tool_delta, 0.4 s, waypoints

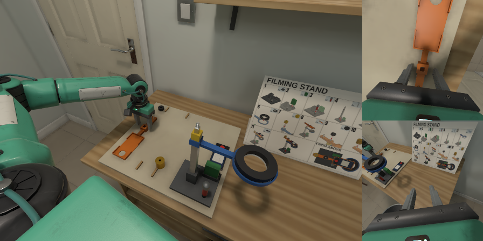R 458 326 74, -15 62 77, 98 0 18, 36. L -173 557 581, 0 100 0, -89 0 46, 56. Base. Head 34 42. Camera 600, 0 68 74, 100 0 0

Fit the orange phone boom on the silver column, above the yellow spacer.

R500501499 L501499518501499500500 B500500500 E501500
